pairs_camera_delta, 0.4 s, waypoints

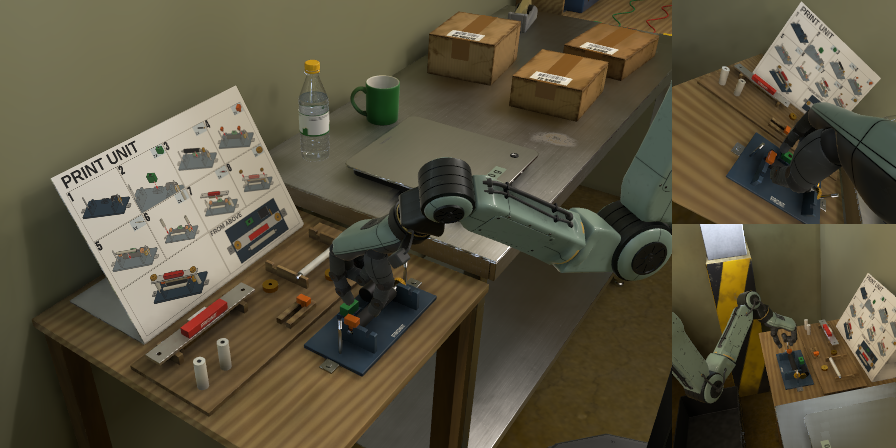R 39 117 1181, 2 83 56, -81 -31 50, 14, tips 19 33 149, 20 80 150, 8 52 90, -13 48 80. Base. Camera 813, -2 -83 -56

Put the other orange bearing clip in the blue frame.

position x=-87 y=-37 z=+71 rotation rx=-0.2 ry=+2.0 rz=+1.6 grip=+5 thumb thumb_x=+0 thumb_y=-4 thumb_z=+0 index index_x=-1 index_y=+3 index_z=+0 middle middle_x=+0 middle_y=+0 middle_z=+0 ring ring_x=+0 ring_y=+0 ring_z=+0
